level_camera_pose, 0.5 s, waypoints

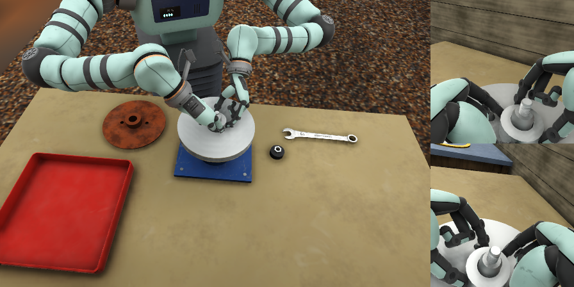R 9 483 388, 29 90 34, 65 7 -76, 24, tips 5 15 104, 12 65 105, 5 38 53. L 29 485 407, -61 65 -46, -65 -7 76, 22, tips 9 -17 104, 12 -64 104, 5 -38 53. Base. Camera 638, 2 83 56, 100 -3 0
R502621347529590534565507424024t500500500i500500500m500500500 L507621352439565454435493576022t500500500i500500500m500500500 B500500500

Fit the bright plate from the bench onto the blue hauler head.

R500611346529590534565508424041t505487500i501515500m500500505 L509612353439565454435493576038t502510500i500491501m500500505
